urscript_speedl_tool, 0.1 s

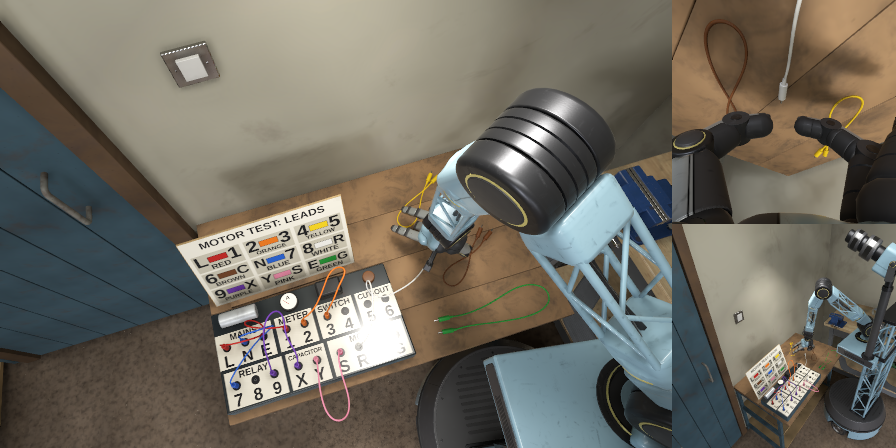R 221 1088 444, 12 96 25, -86 -3 52, 22, tips 0 -24 158, 30 125 157, 0 22 160, -30 124 157. Camera 1172, -6 91 42, 100 6 0

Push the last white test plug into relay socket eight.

speedl(in_tool([-0.013, -0.014, 0.040, -0.04, 0.02, 0.19]), a=5)
rq_move(218)
set_thumb([0.000, 0.000, 0.000])
set_index([0.000, 0.000, 0.000])
set_middle([0.000, 0.000, 0.000])
set_ring([0.000, 0.000, 0.000])
